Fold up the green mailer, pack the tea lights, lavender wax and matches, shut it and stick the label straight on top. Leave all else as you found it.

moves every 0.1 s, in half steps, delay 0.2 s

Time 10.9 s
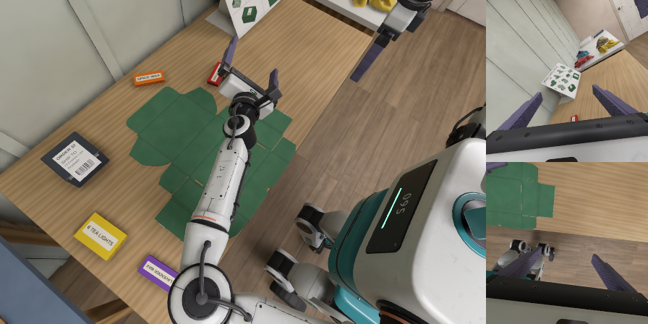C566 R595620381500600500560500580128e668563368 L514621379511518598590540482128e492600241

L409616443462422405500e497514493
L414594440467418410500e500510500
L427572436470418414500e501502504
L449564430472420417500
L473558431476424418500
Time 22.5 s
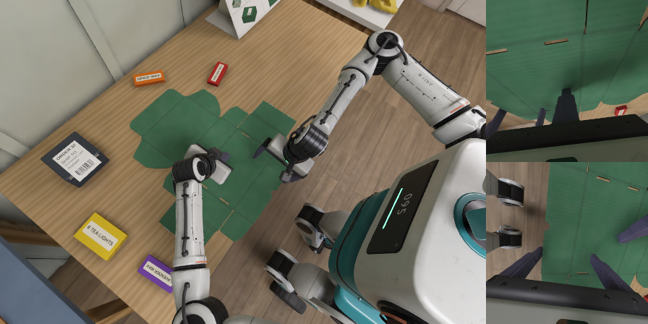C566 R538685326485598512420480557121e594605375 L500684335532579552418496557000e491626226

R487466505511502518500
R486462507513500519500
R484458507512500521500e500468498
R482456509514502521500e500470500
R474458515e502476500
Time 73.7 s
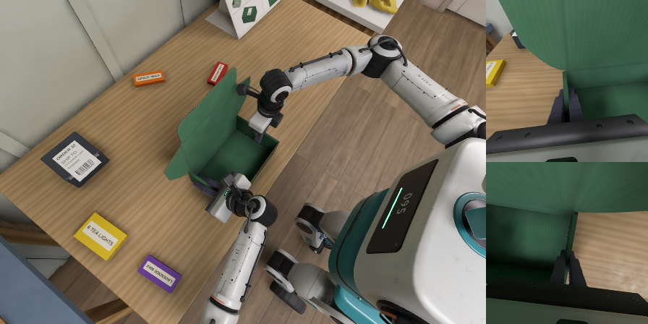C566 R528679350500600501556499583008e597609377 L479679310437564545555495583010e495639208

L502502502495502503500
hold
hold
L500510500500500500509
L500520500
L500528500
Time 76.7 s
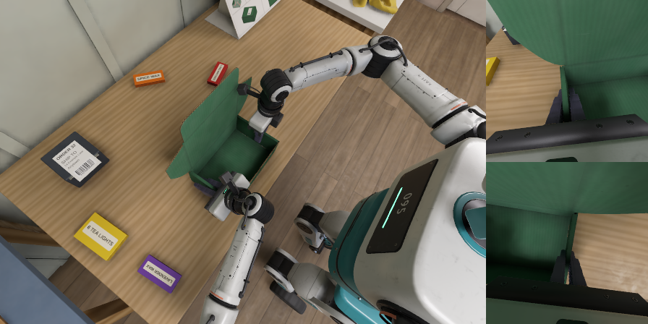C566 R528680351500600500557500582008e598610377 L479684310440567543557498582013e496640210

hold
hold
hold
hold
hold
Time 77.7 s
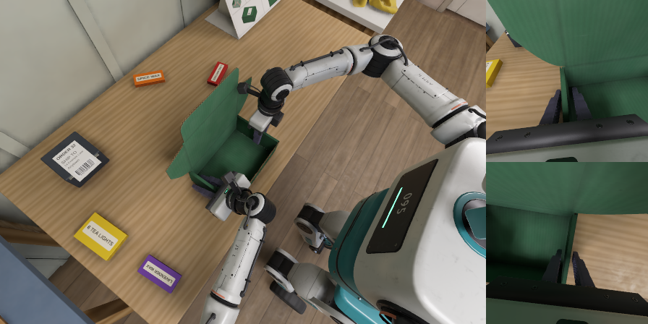C566 R528677351500600500556500583027e598609377 L479683310437565543556500583028e496640210

R521430506502500502500 L522420482475500462500
R541442510503502505500 L530420471467500452540
R564456515505502507500 L521424457470500457540
R586470517507502507500e585482533 L501430443478500465540e481434492
R600480520506502509500 L474440427486500479540e483432452
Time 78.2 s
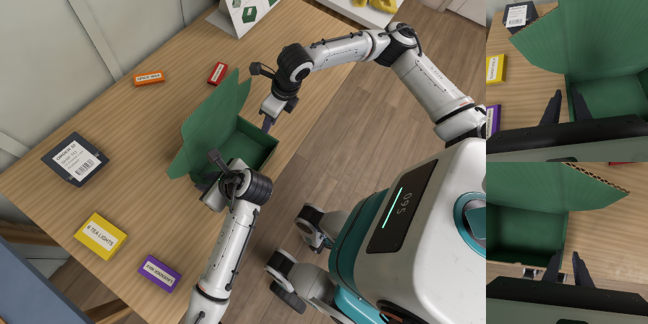C566 R534660352496600502557500582027e603602380 L484665305459587528556500583028e491630216

R608486522506504509500 L452450417494500491540e493452425
R614488523508504510500 L434472421497498495540e502474421
R610488522509502508500 L422490431498498500540e508488432
R590492518505502507500 L409510445500500500540
R563494513503502505500 L399528455500500500540
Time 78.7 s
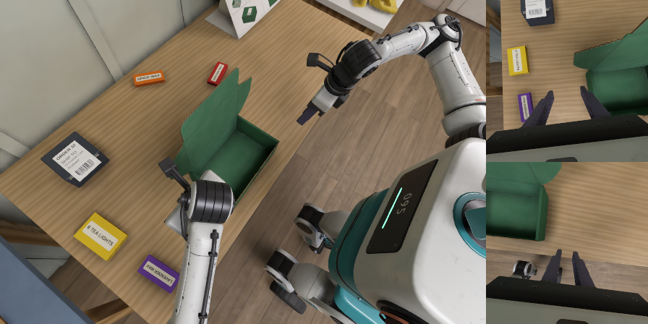C566 R563655358486598510559500581027e633600388 L472653285472594520556499583068e488616203

R533498507 L393538462500498502521
L390542468
R502500500500500498500 L390544468
L392542468
L413534474
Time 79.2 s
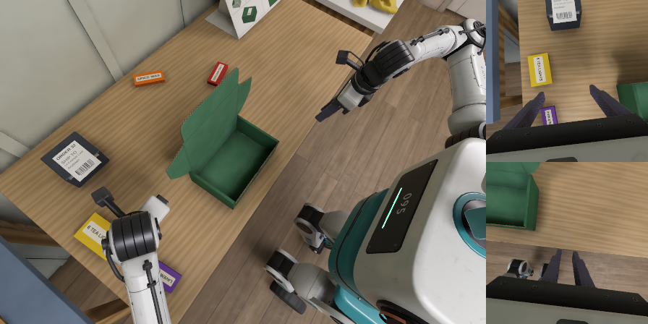C566 R574654360483598513560500580027e652600386 L444661274472594520556499583115e491618194

L438524483
R500502502 L465512491
hold
hold
hold
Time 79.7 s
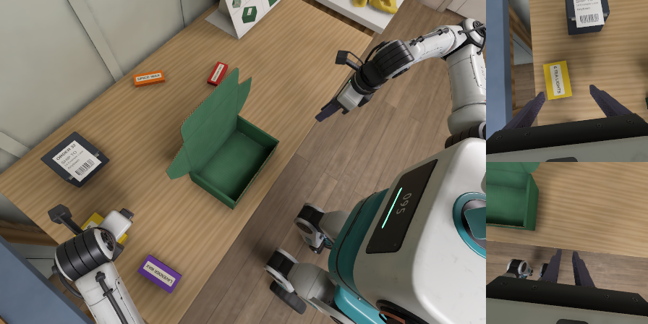C566 R574654360483598513560500580027e651600386 L427668269472594520556499583115e490619196

B501500500
B509500504
B522500510
B535500515
B539501517
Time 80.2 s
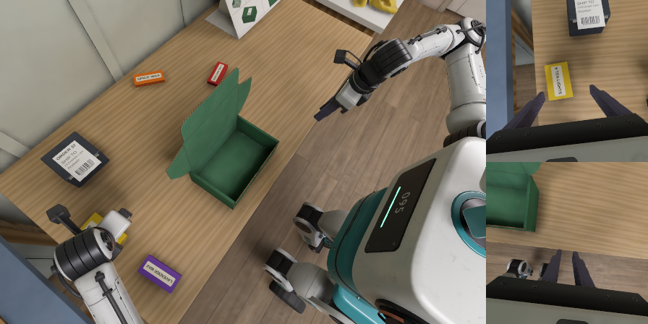C566 R572654361483598513559500581027e650600387 L425667269471594520555500584115e489619197

B532501514
B516500507
L502496498500500500500
hold
hold
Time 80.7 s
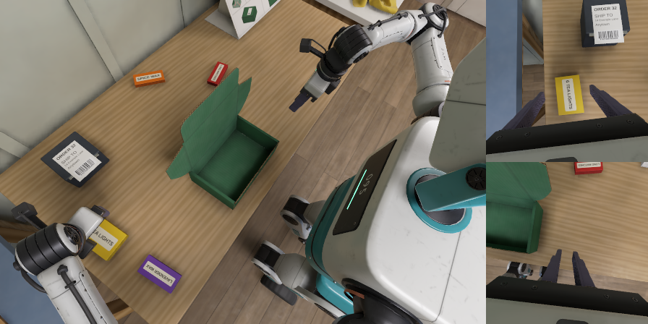C566 R554654369483598512556500583027e630600399 L412668269471594518551499586115e479619200

R498500500
hold
hold
hold
L500510500
L500524500
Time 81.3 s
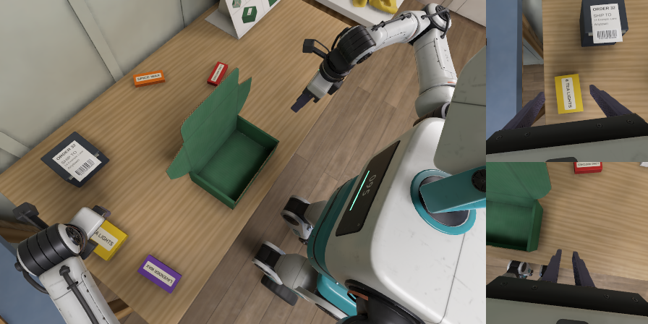C566 R555654368483598512556500583027e630600398 L412668269470594518551499586115e480619200

L500538502500502500500
L500548502
L502554502
L502552502498502500500
L500540502
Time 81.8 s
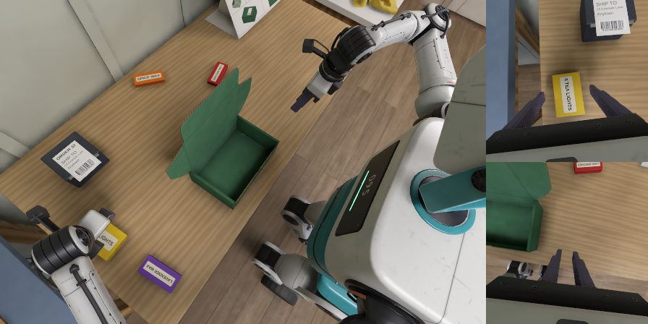C566 R555654368483598512556500583027e630600398 L412677269471594518552499586115e480622200

L500528500
L500514500
hold
L500500500
L500500500500500500460
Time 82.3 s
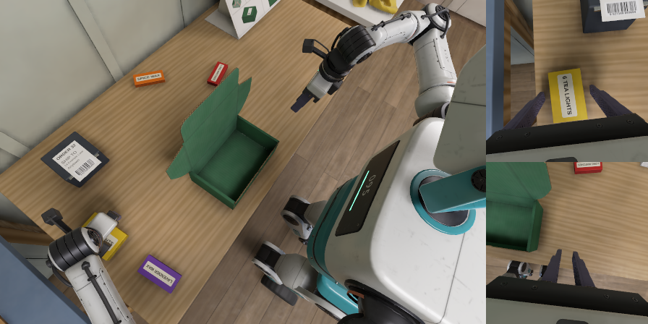C566 R555654368483598512556500583027e630600398 L412685270471594518553500585115e481626201

L500500500500500500460
L500500500500500500460
L500500500500500500466
hold
hold
hold
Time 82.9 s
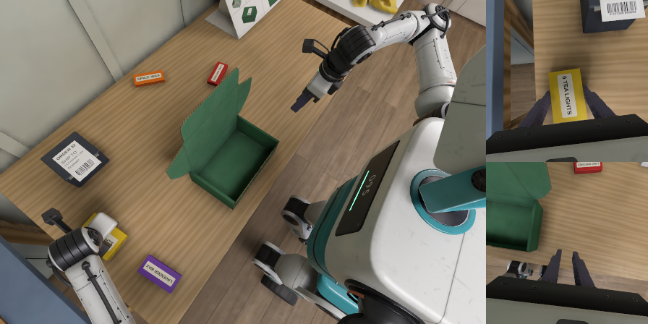C566 R555654368483598512556500583027e630600398 L412685270471594518553500585078e481626201

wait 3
L500480500
L502458500
L512436502
L528420504
L556416505
L582418508e504470470
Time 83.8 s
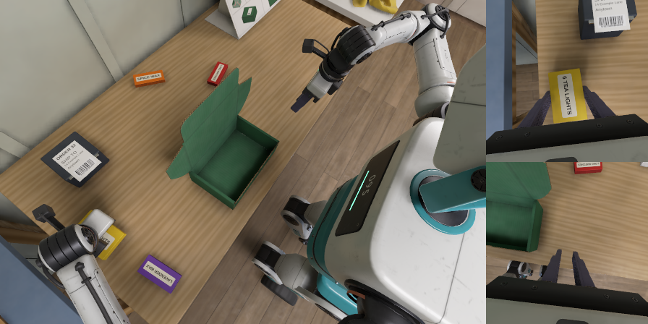C566 R555654368483598512556500583027e630600398 L414675270471594518553500585078e481623200

L594422511
L600422512500502498500
L600422512
L600424512
L601430516
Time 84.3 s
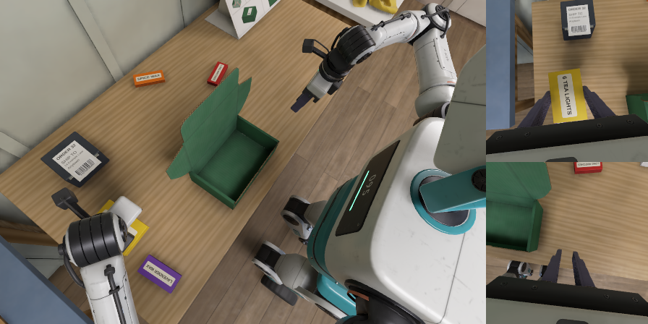C566 R555654368483598512556500583027e630600398 L437653272470594518553500585078e481616194

L604438521e489458514
L607450528e489434516
L609464534500502498500e493426525
L614482541e490438539
L617496546e489448555
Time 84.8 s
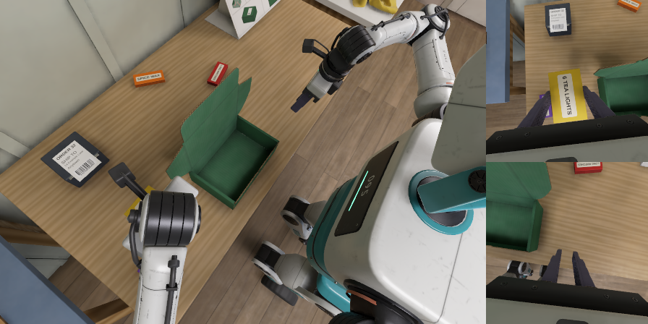C566 R555654368482598512556500583027e630601398 L465636278470594518553500585078e479606196

L618500552500502498500e492438572
L618500552498504498500e495438587
L616500552e503442598
L612504553e510442600
L589516555e515460597
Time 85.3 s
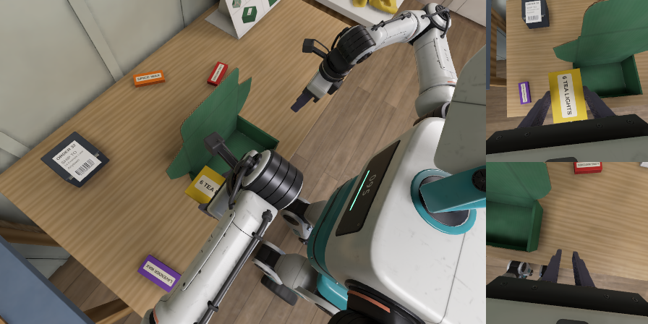C566 R555654368483598512556500583027e630600398 L497634290470594518555501584078e477589213

L560528557500502498500e512488584
L518548561e504516560
L485564566502502498500e498536540
L458576567e493548525
L446580565e494550521
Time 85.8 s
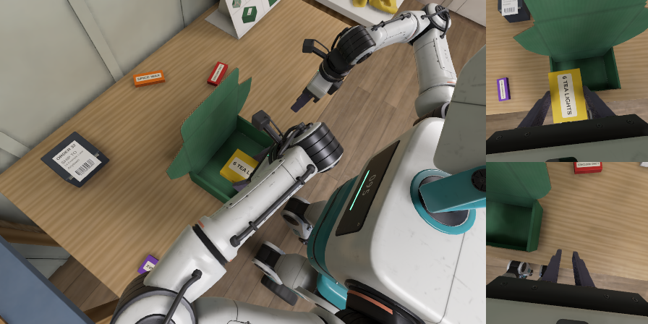C566 R555654368483598512556500583027e630600398 L512643306471594518555501583078e480582238

L450568553
L463548540
L480524520
L493508507
hold
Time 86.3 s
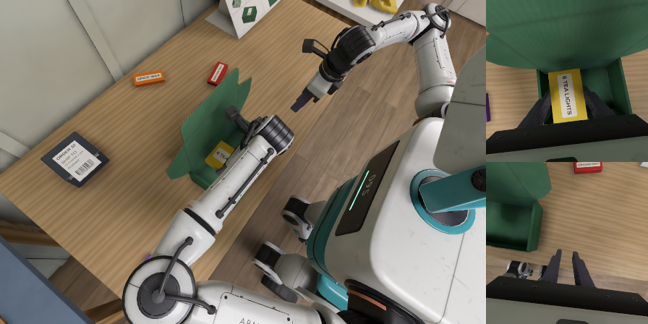C566 R555654368483598512556500583027e630600398 L501660320472594519556500583078e479593244

hold
L500512500
L500528500
L500550500
L500564500
L500570500500498500500
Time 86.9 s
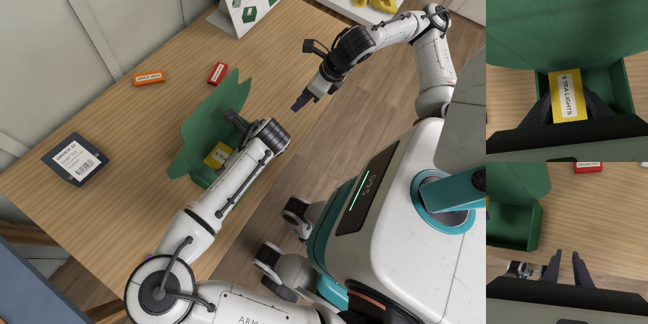C566 R555654368483598512556500583027e630600398 L501663320471594519556500583078e479596244

L500566500e499530504
L500554500e501520506
L498538500
L500524500
L500514500500500500518
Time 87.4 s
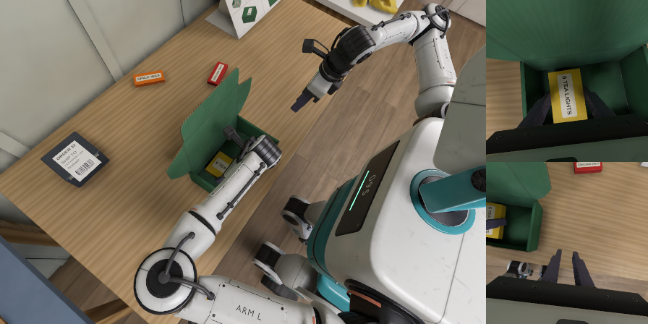C566 R555654368483598512556500583027e630600398 L501681320471594519555500584078e479604246

L500506500
hold
hold
hold
hold
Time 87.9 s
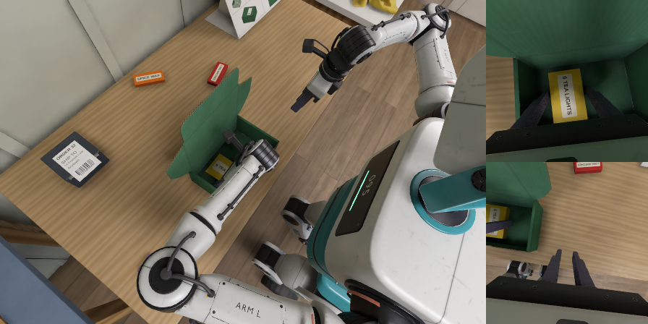C566 R555654368483598512556500583027e630600398 L500684320471594519555500584096e479606246

R512496511498500498500 L500478500
R526492522497500495500 L500454500
R545484538493500493500 L500430498
R558482548492500488500 L499416496500500500487
R551484543494500491500 L491416484
R535490528495500493500 L480426467498498500500e492456458
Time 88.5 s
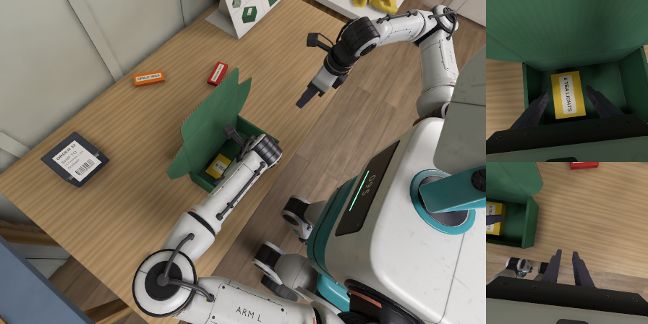C566 R561652373486599509556500583027e637601397 L500675320471594519555500583096e479602245

R518494514 L466440444e489464433
L454454423500498500500e488478406
L445466407500498500500
L441474398498496500500
L439486396
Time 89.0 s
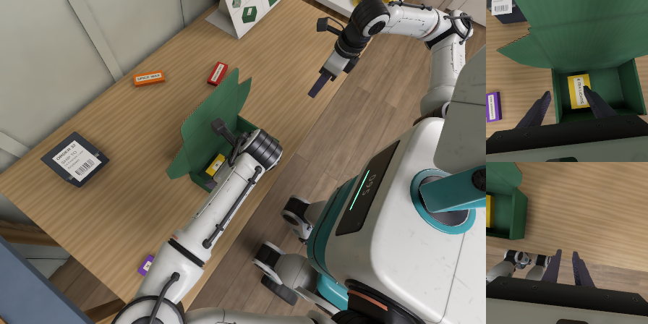C566 R569650380491599505556501583027e645601395 L493656308471594519554500584083e476592229

L439496396498496500500
L439508396
L441520398e544518384
L441532398498496500500
L441538400
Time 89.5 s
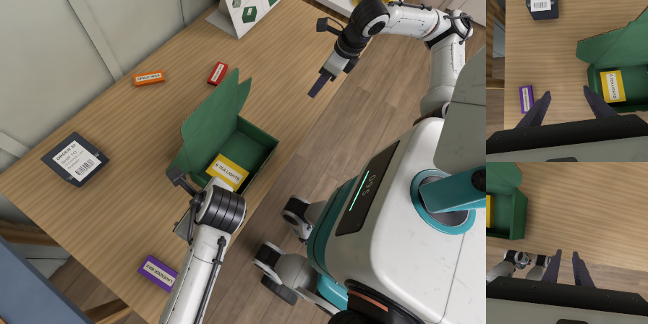C566 R569650380491599506556500583027e645601395 L477653280471594518552499585083e481596194

L441546400500496502500
L444546403
L455536420
L468526445498498500500
L483514472
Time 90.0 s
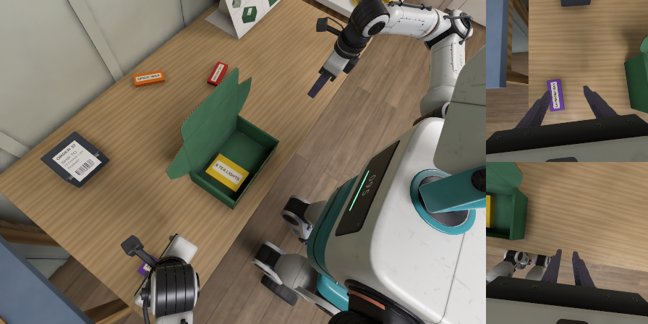C566 R569649380491599506556500583027e645601395 L461664253471594518550499587083e497603167

hold
hold
hold
L500500500
L500502500
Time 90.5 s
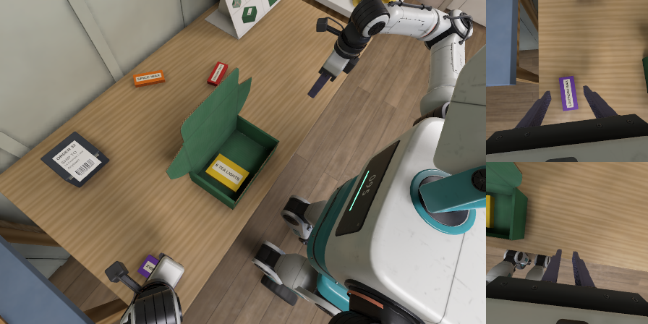C566 R569650380491599506556500583027e645601395 L456668245471594517549500587083e502604163

L500510500
L500522500
L500538502
L500548502
L500554500
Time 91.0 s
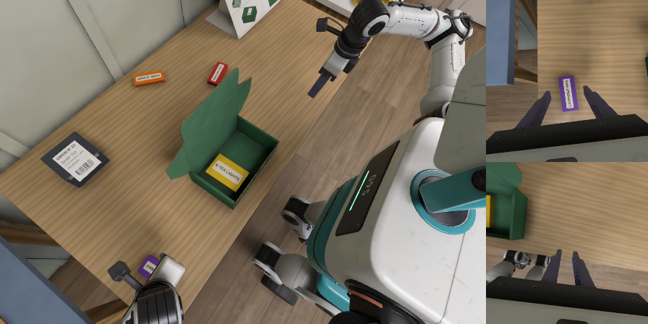C566 R569650380491599506556500583027e645601395 L456671245471594517549500587083e502604163

L500552500
L500542500
L500528500
L500514500
hold
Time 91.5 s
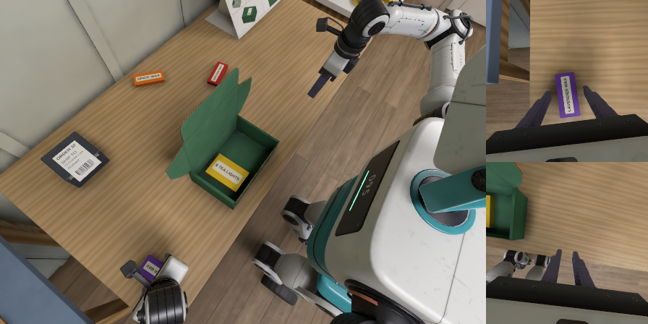C566 R569650380491599506556500583027e645601395 L456684245471594517549500587083e500606164

L500500500
L500498500500500500460
L500498500500500500460
L500500500500500500460
hold
L500500500500500500469
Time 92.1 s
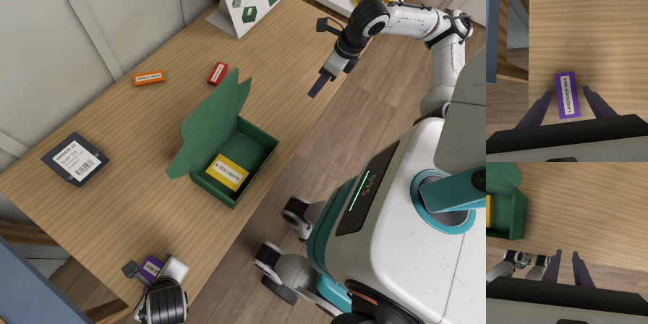C566 R569650380491599506556500583027e645601395 L456685245471594517549500587073e500606164

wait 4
L500500500500500500504
hold
hold
L500482500
L502462502
L506442511
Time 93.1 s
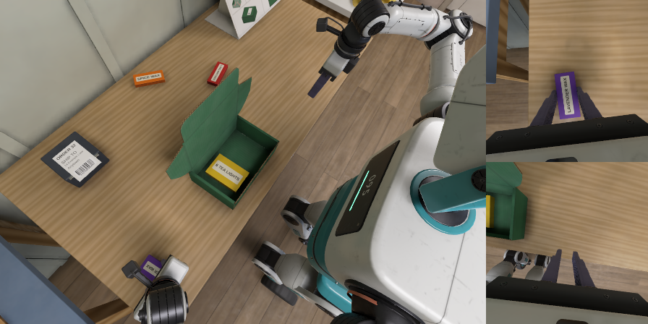C566 R569650380491599506556500583027e645601395 L456685245471594517549500587049e500606164

L514432523
L531436551
Re500500498 L544444576500502500500e451482551
L551450590e439478569
L556452595500502500500e438474583
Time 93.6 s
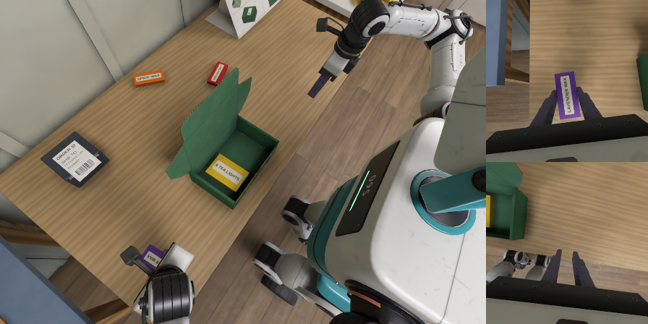C566 R569649379491599506556500583027e645601395 L461669253471594517549500587049e498604167

L558456595e441470598
L556456597500502500500
L558460597
L560468598502504498500
L558480597
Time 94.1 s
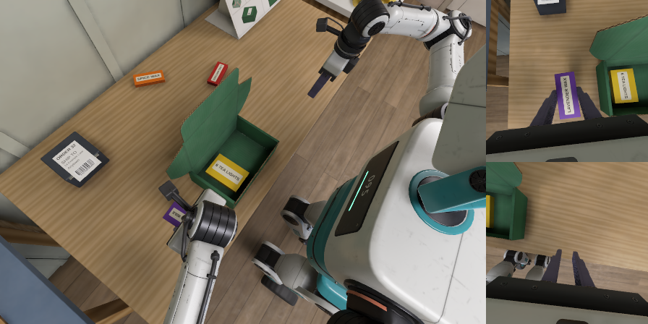C566 R569650380491599506556500583027e645601395 L477656279470594517551501586049e482597192

L557490599502502500500e488478622
L559502602502502500500e497482624
L561510602502504500500e508492622
L561518600e517500618
L561522602
